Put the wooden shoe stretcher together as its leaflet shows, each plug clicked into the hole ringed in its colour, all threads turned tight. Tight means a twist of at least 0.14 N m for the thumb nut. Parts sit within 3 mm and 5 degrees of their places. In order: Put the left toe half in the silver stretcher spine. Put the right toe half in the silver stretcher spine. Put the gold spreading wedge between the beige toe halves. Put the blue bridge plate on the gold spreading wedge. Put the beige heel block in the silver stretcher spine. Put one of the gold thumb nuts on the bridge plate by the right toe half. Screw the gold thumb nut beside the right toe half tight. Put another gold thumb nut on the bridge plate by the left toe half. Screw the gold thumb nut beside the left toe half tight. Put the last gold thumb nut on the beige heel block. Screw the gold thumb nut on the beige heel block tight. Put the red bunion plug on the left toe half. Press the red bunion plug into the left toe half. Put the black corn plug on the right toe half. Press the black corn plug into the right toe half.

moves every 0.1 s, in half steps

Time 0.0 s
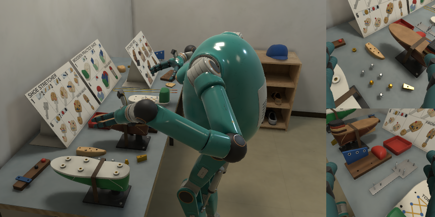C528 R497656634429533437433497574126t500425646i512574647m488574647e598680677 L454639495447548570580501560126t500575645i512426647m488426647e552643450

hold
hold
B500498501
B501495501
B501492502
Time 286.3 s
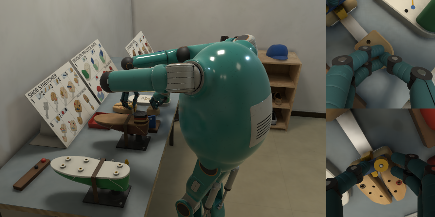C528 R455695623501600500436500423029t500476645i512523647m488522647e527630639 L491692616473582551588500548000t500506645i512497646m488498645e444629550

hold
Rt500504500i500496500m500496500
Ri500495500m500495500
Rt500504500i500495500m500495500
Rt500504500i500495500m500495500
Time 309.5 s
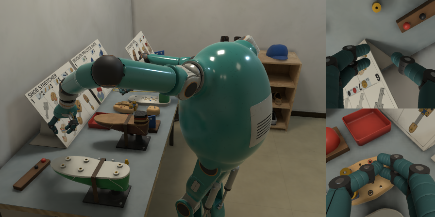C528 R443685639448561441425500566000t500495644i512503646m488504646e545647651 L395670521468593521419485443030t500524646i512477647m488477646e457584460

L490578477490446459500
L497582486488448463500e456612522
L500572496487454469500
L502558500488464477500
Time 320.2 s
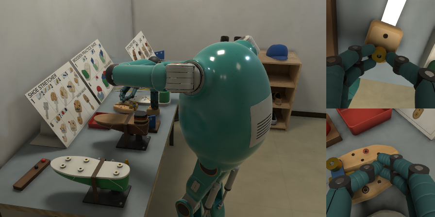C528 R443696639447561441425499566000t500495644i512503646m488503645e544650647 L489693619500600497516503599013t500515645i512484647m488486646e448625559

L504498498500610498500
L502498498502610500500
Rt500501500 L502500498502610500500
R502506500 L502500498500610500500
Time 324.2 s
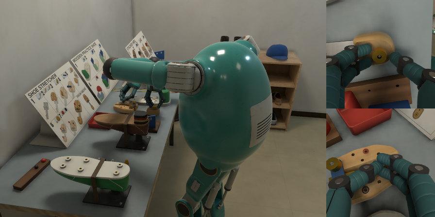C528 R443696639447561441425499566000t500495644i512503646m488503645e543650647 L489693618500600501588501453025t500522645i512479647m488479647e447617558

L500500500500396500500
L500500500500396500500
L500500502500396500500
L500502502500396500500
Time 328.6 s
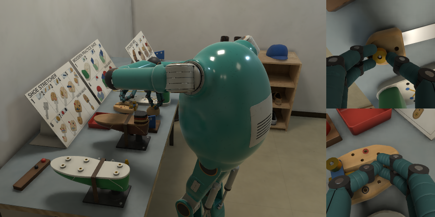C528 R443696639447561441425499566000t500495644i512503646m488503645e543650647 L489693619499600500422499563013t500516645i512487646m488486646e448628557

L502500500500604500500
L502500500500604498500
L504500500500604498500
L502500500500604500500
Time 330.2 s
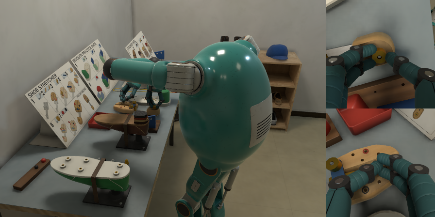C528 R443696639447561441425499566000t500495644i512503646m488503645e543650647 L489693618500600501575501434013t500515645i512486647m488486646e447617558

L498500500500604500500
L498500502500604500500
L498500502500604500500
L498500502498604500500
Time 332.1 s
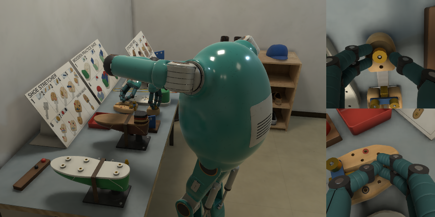C528 R443696639447561441425499566000t500495644i512503646m488503645e543650647 L489693618500600500454500411024t500521645i512480647m488480646e447614560

Lm500499500
L500500500500478500500
L500500500500436500500
L500500500500406500500
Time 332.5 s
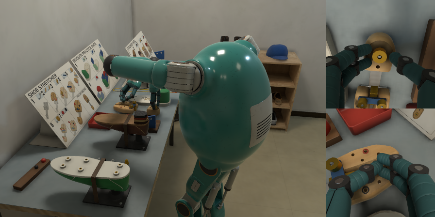C528 R443696639447561441425499566000t500495644i512503646m488503645e543650647 L489693618500600500474500403025t500522645i512479647m488479646e447614559

L500500500500398500500
L500500500500396500500
L500500500502396500500
L500502500502396500500
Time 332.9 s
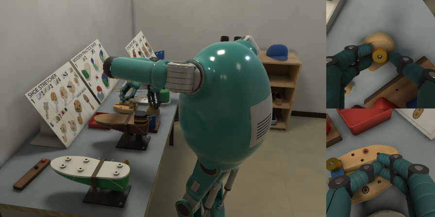C528 R443696639447561441425499566000t500495644i512503646m488503645e543650647 L489693618500600501556501417025t500522645i512479647m488479646e447616559

Rt500501500 L502502500500396500500
L502500500500396500500
L502500502500396500500
L500500502500396500500
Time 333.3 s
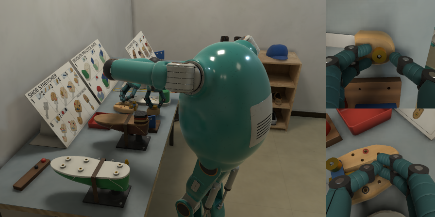C528 R443696639447561441425499566000t500495644i512503646m488503645e543650647 L490693618500600501598500480025t500522645i512479647m488479646e447618558

L500500502500396500500
L500500502500396500500
L500500500500396500500
L500502500500396500500
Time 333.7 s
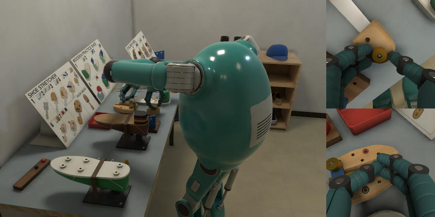C528 R443696639447561441425499566000t500495644i512503646m488503645e543650647 L490693619499600501584500554025t500522645i512479647m488479646e447620558

L500502502500396500500
L498500502500396502500
L498500500500396502500
L498500500500396500500
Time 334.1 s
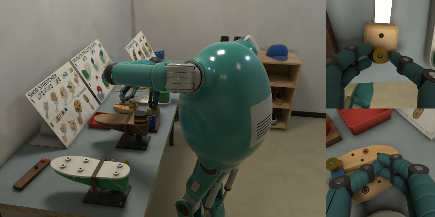C528 R443696639447561441425499566000t500495644i512503646m488503645e543650647 L489693619499600501523500597025t500522645i512479647m488479646e447623558

L498500500500394500500
L498500502500394500500
L500502502500396500500
L498502500498396500500
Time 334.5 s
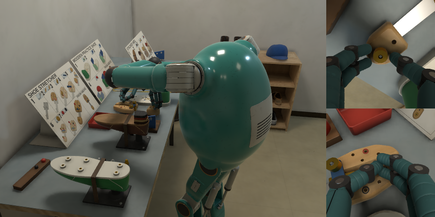C528 R443696639447561441425499566000t500495644i512503646m488503645e543650647 L489693619499600500448500585025t500522645i512479647m488479646e448626557

L498500500500396500500
L498500498500396500500
L498502498500396500500
L498500498500396502500
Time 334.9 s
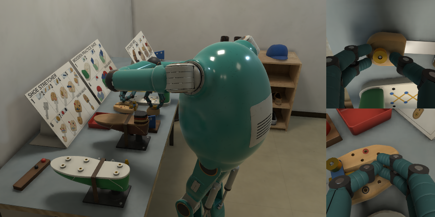C528 R443696639447561441425499566000t500495644i512503646m488503645e543650647 L489693619500600500403500524025t500522645i512479647m488479646e448630556

L500500498498396502500
L500500500500396500500e502512498
L500502498500396500500
L500502498500418500500
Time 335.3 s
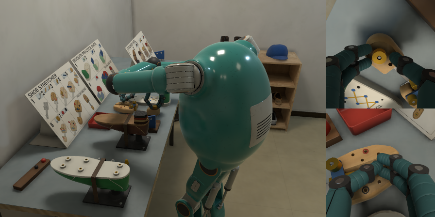C528 R443696639447561441425499566000t500495644i512503646m488503645e544650647 L489693618500600500413500451025t500522645i512479647m488479646e449633555

L500500500500460500500
hold
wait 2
Lt500495500i500505500m500504500
L500500502
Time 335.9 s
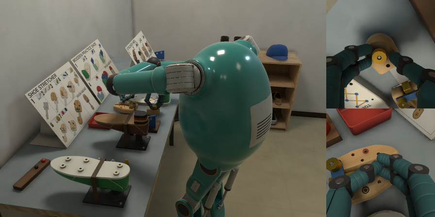C528 R443696639447561441425499566000t500495644i512503646m488503645e544650647 L489693619500600500418500443024t500521645i512480647m488480646e449634555

Lt500495500i500505500m500504500
L500500502500506500500t500495500i500506500m500504500
L500500502500542500500t500500499m500504500
L500500502500582500500t500501500m500504501
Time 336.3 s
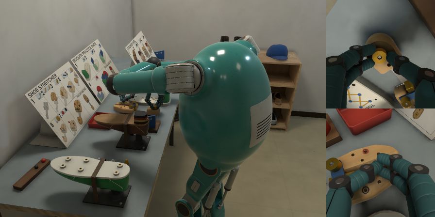C528 R443696639447561441425499566000t500495644i512503646m488503645e544650647 L489693619500600500411500454015t500517646i512486647m488484646e449634556

L500500502500600500500t500495498i500502498m500501499
L500500502500604498500t500490497i500504498m500502499
L500500502500604498500t500487496i500507497m500504498
L502500502500604500500
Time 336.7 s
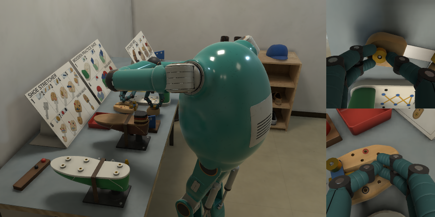C528 R443696639447561441425499566000t500495644i512503646m488503645e544650647 L489693619500600500404500527013t500516645i512486647m488485646e448630557

L502500502500604500500m500505498
L504500502500606498500t500490496i500508497
L504500500500606498500
L504498500500604500500
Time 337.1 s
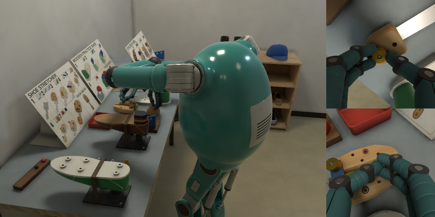C528 R443696639447561441425499566000t500495644i512503646m488503645e544650647 L489693619499600500451500587012t500515645i512486646m488486646e448626558

L504500500500604500500
L504500500500604498500
L502498498500604498500
L502500498500604500500
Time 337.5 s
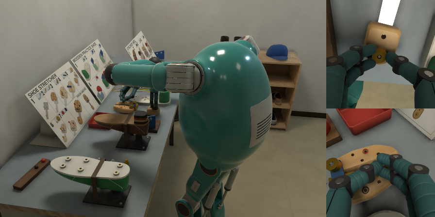C528 R443696639447561441425499566000t500495644i512503646m488503645e544650647 L489693619499600500525500597012t500515645i512486647m488486646e448623558

L502500498500606500500
L502498500500606500500
L500500498500604500500
L500500498500604498500
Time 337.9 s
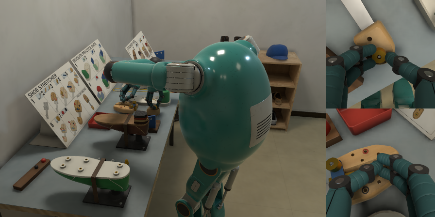C528 R443696639447561441425499566000t500495644i512503646m488503645e544650647 L490693619499600501580501560012t500515645i512486647m488485646e447620558

L500498498500604498500
L498500498500604500500
L498500500500604500500
L498498500500604500500
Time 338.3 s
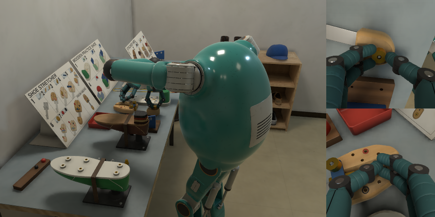C528 R443696639447561441425499566000t500495644i512503646m488503645e544650647 L490693619500600501597501477012t500515645i512486647m488485646e447618558

L498500500500604500500
L498500500500604500500
L498498502500606500500
L498498502500604500500
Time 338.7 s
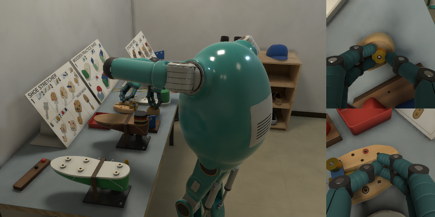C528 R443696639447561441425499566000t500495644i512503646m488503645e544650647 L489693618500600501562501421012t500515645i512486647m488485646e447616559

L498500502500604500500
L496500502500604500500
L498500502500604500500
L498500502500598500500
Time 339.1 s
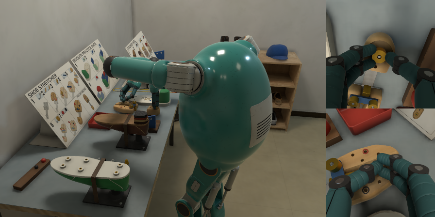C528 R443696639447561441425499566000t500495644i512503646m488503645e544650647 L489693619500600501480501402012t500515645i512486647m488486646e447615559

L498498502500562500500
hold
L500500500500504500500
hold
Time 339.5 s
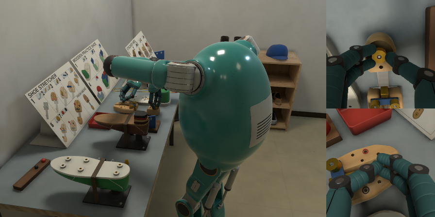C528 R443696639447561441425499566000t500495644i512503646m488503645e544650647 L489693619500600500454500411012t500515645i512486647m488485646e447615559

Lt500493497i500506498m500504498
Lt500498499i500502499m500502499
Lt500501500i500499500m500499500
Lt500502500i500498500m500498500
Lt500503500i500497500m500496500
Lt500504500i500496500m500496500
Lt500504500i500495500m500496500
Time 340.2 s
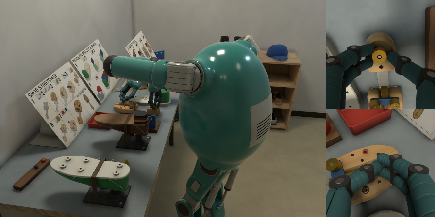C528 R443696639447561441425499566000t500495644i512503646m488503645e544650647 L489693619500600500454501411021t500520646i512482647m488481646e447615559

hold
Li500498500
hold
L498500502500492500500
L500500500500458500500
